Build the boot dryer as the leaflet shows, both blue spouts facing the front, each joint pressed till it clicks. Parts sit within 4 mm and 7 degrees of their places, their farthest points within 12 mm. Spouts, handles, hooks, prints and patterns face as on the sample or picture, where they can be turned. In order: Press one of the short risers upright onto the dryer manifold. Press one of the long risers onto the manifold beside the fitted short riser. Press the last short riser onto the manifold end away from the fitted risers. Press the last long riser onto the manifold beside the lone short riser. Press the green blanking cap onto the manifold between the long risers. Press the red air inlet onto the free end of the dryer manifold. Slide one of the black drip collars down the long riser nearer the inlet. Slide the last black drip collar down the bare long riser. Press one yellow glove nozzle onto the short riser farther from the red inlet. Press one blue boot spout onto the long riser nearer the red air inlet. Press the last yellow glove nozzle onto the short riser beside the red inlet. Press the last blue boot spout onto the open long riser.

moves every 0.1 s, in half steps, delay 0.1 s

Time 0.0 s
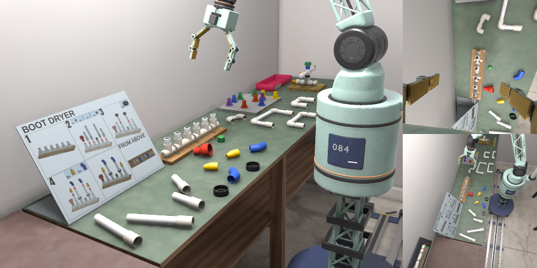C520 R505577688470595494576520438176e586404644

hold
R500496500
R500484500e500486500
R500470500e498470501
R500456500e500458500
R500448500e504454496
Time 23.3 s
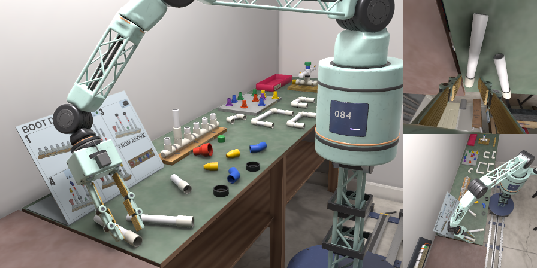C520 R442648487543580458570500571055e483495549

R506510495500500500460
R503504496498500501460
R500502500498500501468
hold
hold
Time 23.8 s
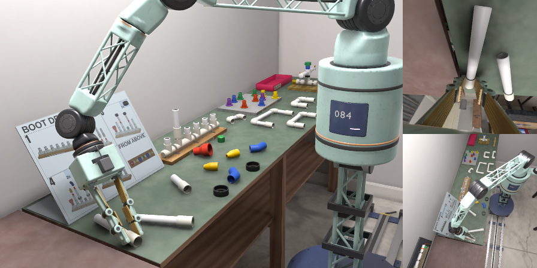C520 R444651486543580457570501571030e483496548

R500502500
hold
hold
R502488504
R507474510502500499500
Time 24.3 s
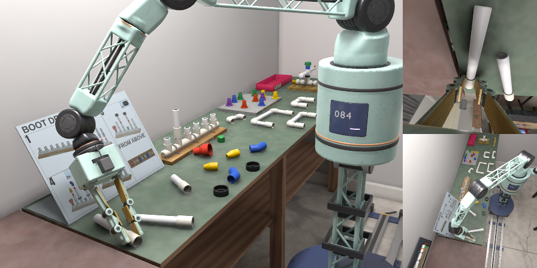C520 R444651486543580457570501571029e483496548

R520460530504500500500
R532458551508496503500
R544456570512488510500
R550458580517478516500
R550462580519472520500
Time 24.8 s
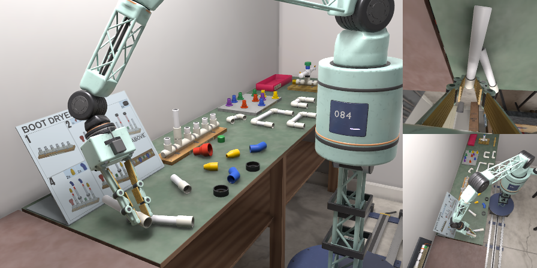C520 R451641497539584462567502574029e486480551

R544466578522470520500
R542472579522468520500
R543472581519468520500
R543472586516468519500
R543470590516468519500
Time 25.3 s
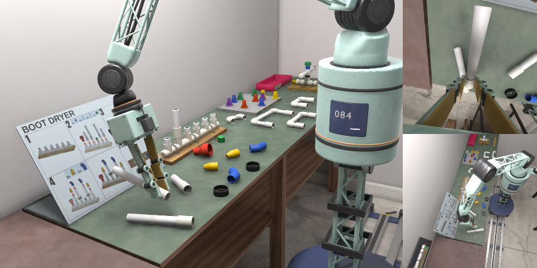C520 R463633519528594482547503588029e495454553

R543472595514468518500
R543472599514468518500
R542474600513470516500
R540476601512470514500
R536478603509472513500
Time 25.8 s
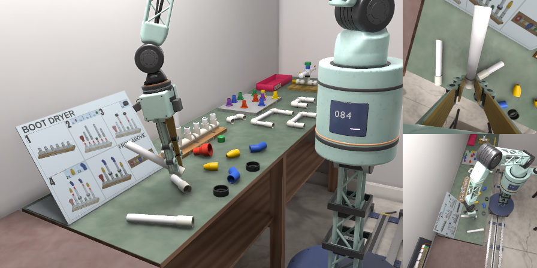C520 R475626544513599495521502598029e504434560

R532478603508474512500
R530478604506476512500
R528478605505478513500
R525480606502480513500
R523480607502482513500
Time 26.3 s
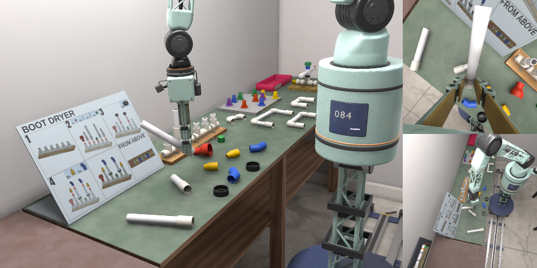C520 R483621571500600500499500600029e509422575

R518484607500482513500
R514482607499484516500
R508478608495484516500
R501480614496486518500
R502486606496490518500
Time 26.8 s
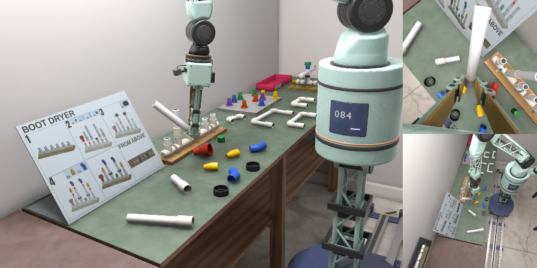C520 R488616600486599495483502599029e512416600

R500486598497490520500
R498488593496490522500
R494492590494492523500
R492494587493492526500
R492496582493492526500
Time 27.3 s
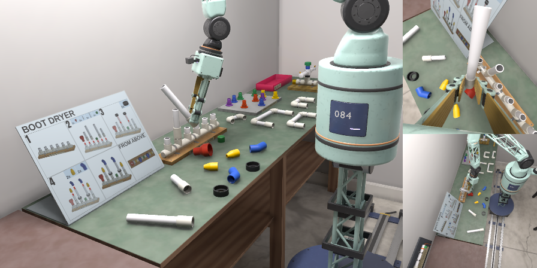C520 R487613625467594488474503596029e516416631

R491498579492492529500
R490504573490490530500
R488508569489490532500
R488512560489490535500
R488516551489490535500
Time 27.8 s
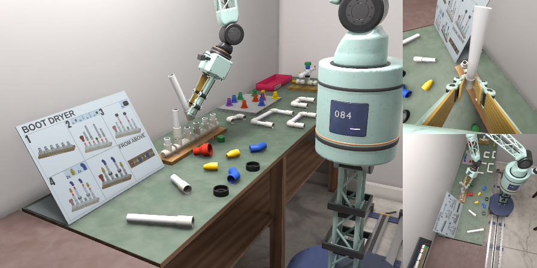C520 R485614645446581478464502593029e521426665

R489520541488490533500
R491526531488492529500
R496530522489494523500
R496534515492496520500
R498534510494498514500
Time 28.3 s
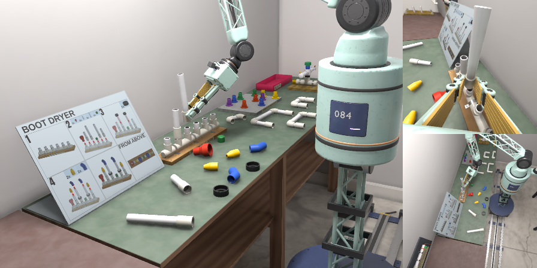C520 R483620654431564466457500590029e525448694

R498530505495498507500
R500520500
R500508500500500500500
hold
hold
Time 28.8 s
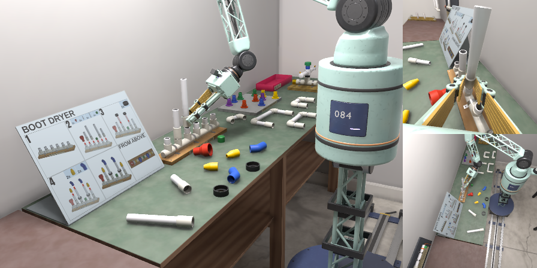C520 R482625655428559464456501590029e525460703

hold
R500506500502500499500
R499510503
R498512501
R500512500
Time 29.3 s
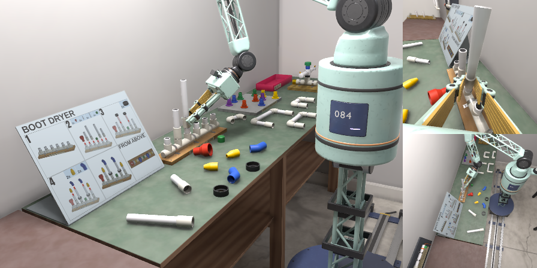C520 R482627655428559464456500590029e524461703

R502510499
R500510500
R500510500
R500512500
R500512500
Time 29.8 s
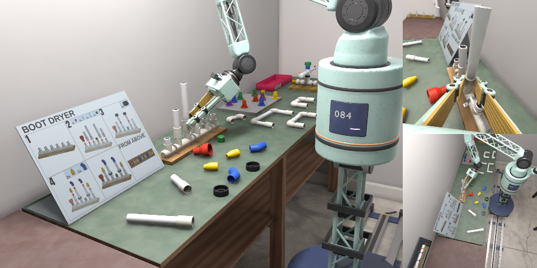C520 R482630655428559464456500590029e523464704

R500512500
R500512500
R500510500
R500510500
R500514500
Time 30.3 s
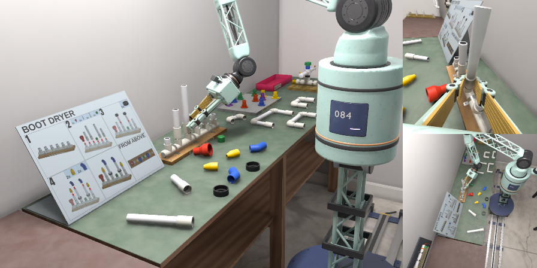C520 R483632655428559464456500590029e523468705

R500518500
R498522501
R497526499
R497532499
R497534499
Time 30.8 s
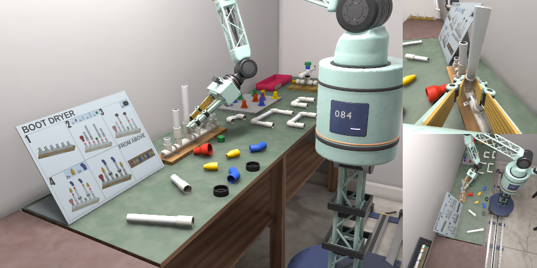C520 R483632655427557463455500590030e523470706

R497540499
R498502501501500497500
R498502501500500500500
hold
hold
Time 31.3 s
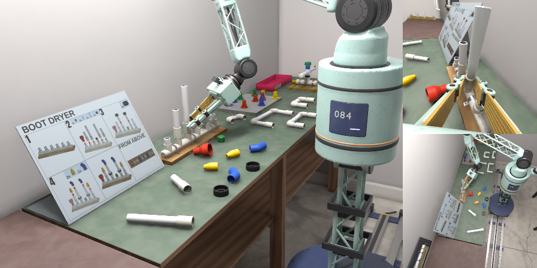C520 R483632655427557463455500590029e523470706

hold
hold
R500500500
hold
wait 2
R500500500500500500524
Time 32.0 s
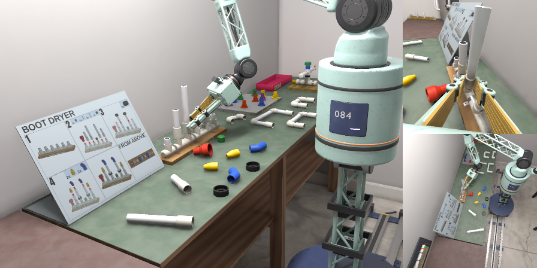C520 R483632655427557463455500590029e523470706

hold
hold
hold
hold
hold
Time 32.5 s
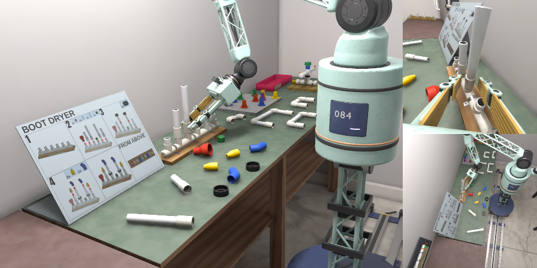C520 R483632655427557463455500590054e523470706

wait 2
R510492506
R522484509
R544472502500496500500
R559466488502490499500
R562468468504478498500
R556476447505466497500
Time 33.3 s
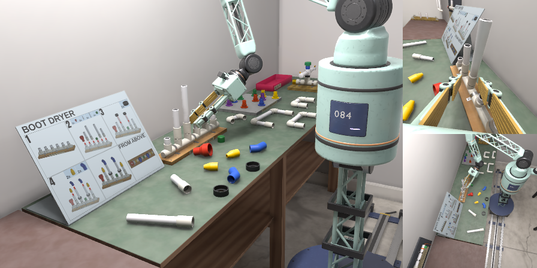C520 R491627655428558462453499588054e530465710

R542488432507460496500
R533496423507458496500
R522502415506458495500
R513504406506458495500
R502508394507458496500
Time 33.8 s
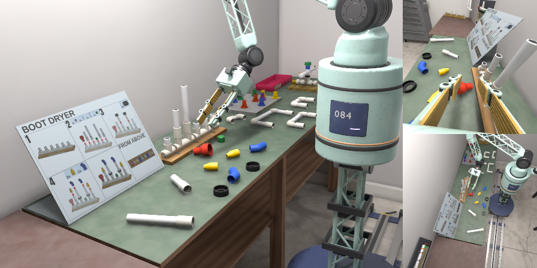C520 R501624638444562446428495569054e528457704

R491512390507460496500
R480514389507460496500
R472512391507460496500
R464512393507462496500
R457512396507462496500
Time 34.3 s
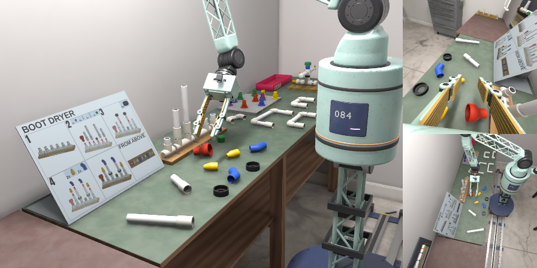C520 R498627609468568434408494538054e508453675

R450510402508462498500
R447508408508462498500
R446506415508464498500
R446506424508464498500
R450508436506464499500
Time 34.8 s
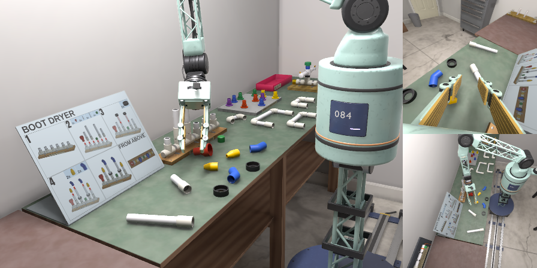C520 R485630584495574432400496503054e495450640

R455510447507464501500
R463512458507466501500
R473514464506470499500
R482522473504476500500
R490526480503480501500
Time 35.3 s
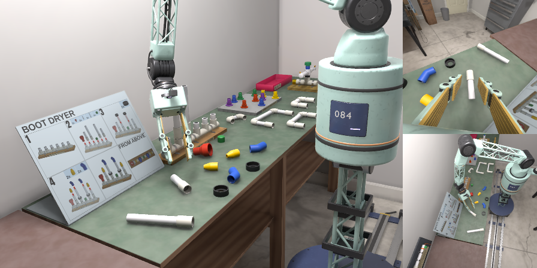C520 R474632571519578440405500470054e489453618

R496526484503488501500
R499524489501494502500
R502516495
hold
hold
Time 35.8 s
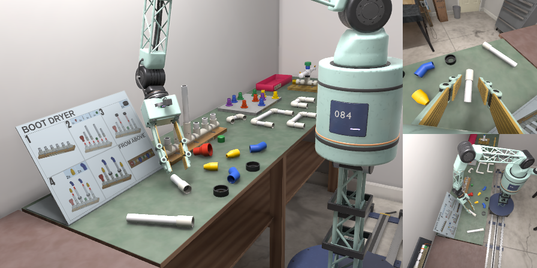C520 R473639567526579444409500459054e485459612

hold
R503506492
R507514483500498500500
R514522470500494500500
R519526461500492500500
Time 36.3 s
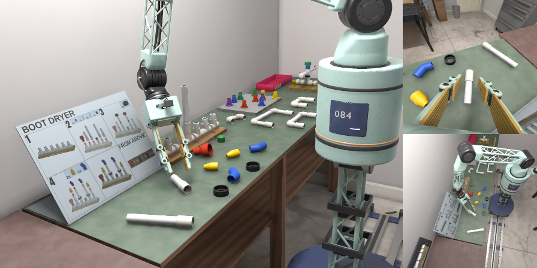C520 R473640565525579444409500459054e485460611

R520532461
R517536467501498502500
R511534477
R511526481500500500460
R507520487500500500460
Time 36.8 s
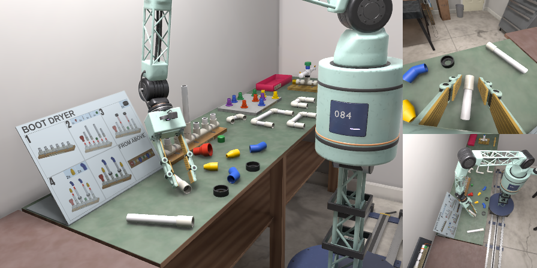C520 R478648557527579445411500455054e482467602

R504512494500500500460
R501504497500500500460
R501500497500500500462
R500500500
hold
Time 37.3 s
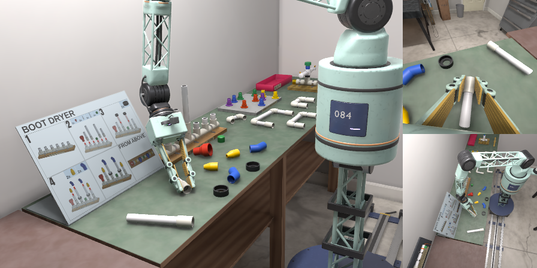C520 R479651554528579445411500455030e481469601

hold
hold
hold
hold
R501486502
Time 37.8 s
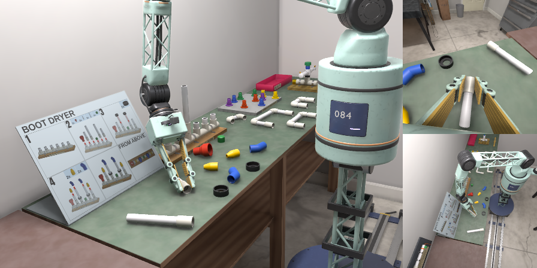C520 R479651555528579445411500455029e481469601

R502470508501502502500
R508458529504506503500
R515458553510508502500
R520464571519508506500
R521472577530506510500
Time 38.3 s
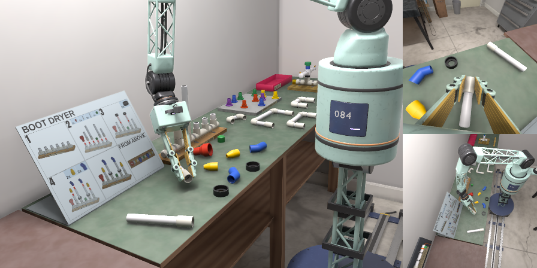C520 R481643562523582447408499460029e485460605

R520478580538504512500
R520482580541502511500
R520486584541502511500
R521486590542504512500
R525484597542506512500
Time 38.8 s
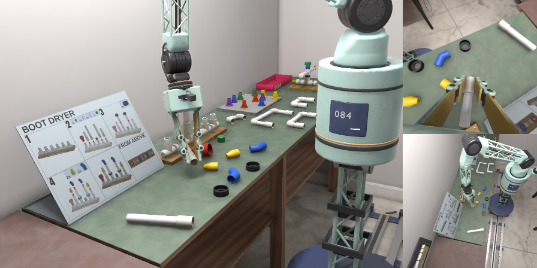C520 R486638584510596473406500465029e494441606

R526484601542506512500
R526488595539504510500
R528494587535504507500
R530498586533504508500
R533496596534504510500
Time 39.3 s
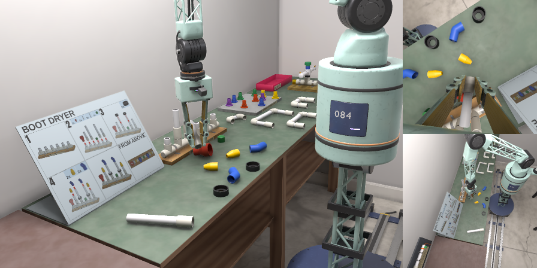C520 R491633609500600502405501470029e500431607

R528492605537504511500
R526490610537506511500
R525490611539506510500
R523488612540506509500
R522488610540506509500
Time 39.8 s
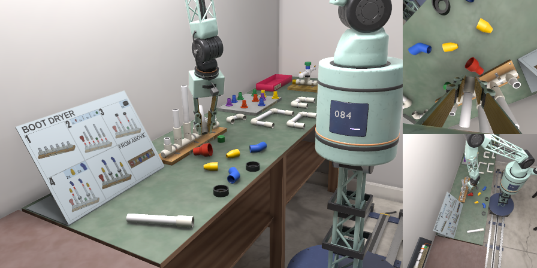C520 R498630637491595529403499474029e501431612

R520488611542504508500
R520490611542504508500
R518490610545502509500
R516490606545500509500
R516490597543498510500
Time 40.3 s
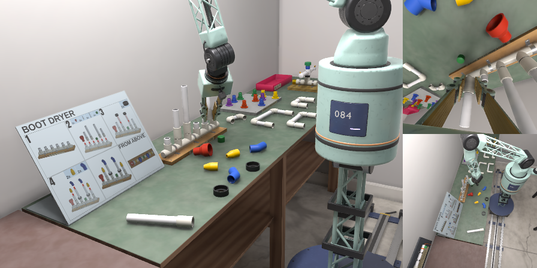C520 R504626666486580558403500476029e496440619

R513494588540500509500
R511498580536500509500
R509502572528502506500
R507508559519504506500
R504512543511506504500
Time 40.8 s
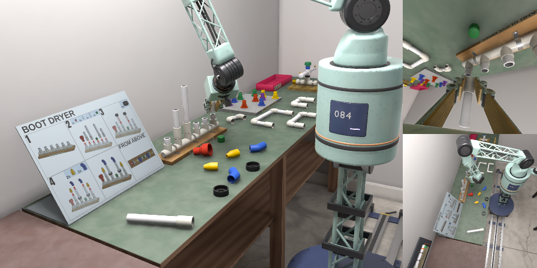C520 R508625688482561577403501477029e488459629

R501520524
R500518509
hold
R498504501498502501500
R500502500
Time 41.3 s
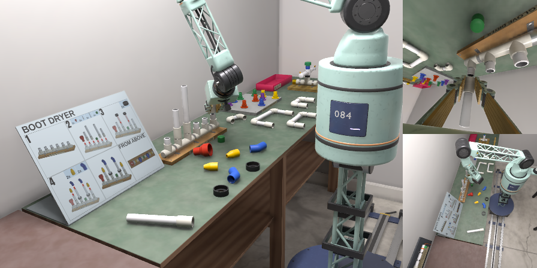C520 R508628693483558579402500479029e486467634

hold
R500502500
R498506501
R498510501
R498512501
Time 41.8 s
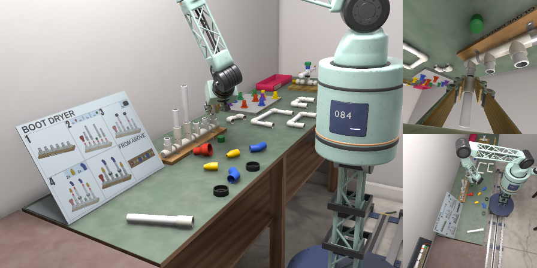C520 R508629693484559579402500480029e486467634

R500510500
R500510500
R500512500
R500512500
R498512501
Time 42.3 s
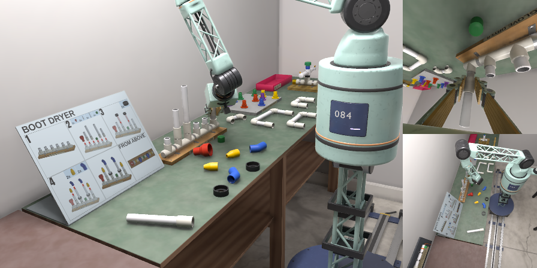C520 R508632693484559579402500480029e485470634

R498512501
R498510501
hold
hold
R498500501500498500510
